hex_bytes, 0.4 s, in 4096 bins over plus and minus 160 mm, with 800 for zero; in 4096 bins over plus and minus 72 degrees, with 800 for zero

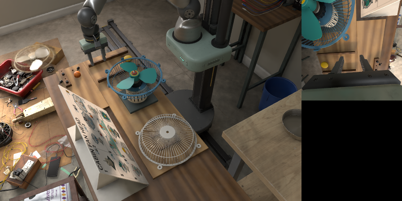R -279 795 944, 0 100 0, -86 0 -51, 50. Base. Camera 1797, -3 76 65, 100 4 0

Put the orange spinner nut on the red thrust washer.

4D29DFA6E8007FC6A98C3800800800
